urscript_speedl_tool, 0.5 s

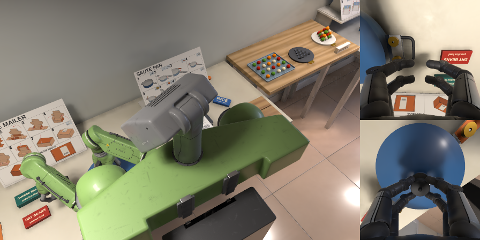R -358 1101 629, 0 100 0, 97 0 -23, 21, tips 19 -18 146, 18 19 146, -18 18 146, -18 -17 146. L -560 1100 519, -2 100 4, -85 0 -53, 21, tips 18 19 130, 18 -18 130, -18 -17 130, -18 18 130. Base. Camera 2041, -3 77 64, 100 3 0

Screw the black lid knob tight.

speedl(in_tool([-0.001, 0.000, 0.001, 0.01, -0.01, 2.24]), a=5) # right
rq_move(243) # right
set_thumb([0.000, 0.000, 0.000]) # right
set_index([0.000, 0.000, 0.000]) # right
set_middle([0.000, 0.000, 0.000]) # right
set_ring([0.000, 0.000, 0.000]) # right
speedl(in_tool([0.000, 0.000, 0.000, 0.00, 0.00, 0.00]), a=5) # left
rq_move(213) # left
set_thumb([0.000, 0.000, 0.000]) # left
set_index([0.000, 0.000, 0.000]) # left
set_middle([0.000, 0.000, 0.000]) # left
set_ring([0.000, 0.000, 0.000]) # left
set_base([0.000, 0.000, 0.000])
